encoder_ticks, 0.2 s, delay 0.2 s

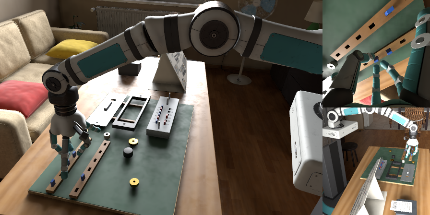R joints -15 72 47 0 61 4, 759 183 45, 0 0 -100, 98 18 0, 22, tips 0 -19 147, 112 -36 129, 11 16 147, -11 16 147, -109 -35 133. Torso joints 738. Base. Camera 300 638 591, 30 -79 -53, -92 -38 5
1883,2864,2583,2050,2745,2092,22,0,-19,147,112,-36,129,11,16,147,-11,16,147,-109,-35,133,738,0,0,2048

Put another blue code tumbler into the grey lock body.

1883,2865,2586,2050,2741,2091,6,0,-11,147,112,-36,129,6,8,147,-6,8,147,-112,-36,129,738,0,0,2048
